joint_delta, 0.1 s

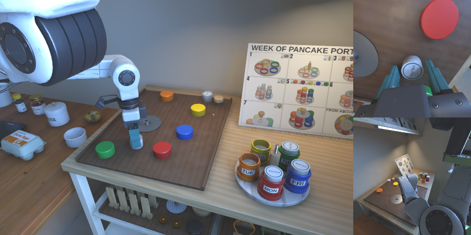R joints -80 75 112 125 -65 -81 11, 611 79 46, 0 0 -100, -86 -50 0, 56. Torso joints 506. Base. Camera 51 -287 531, 79 31 -54, 33 -94 -5

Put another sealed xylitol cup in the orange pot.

R500500500500500500500481 B500500500
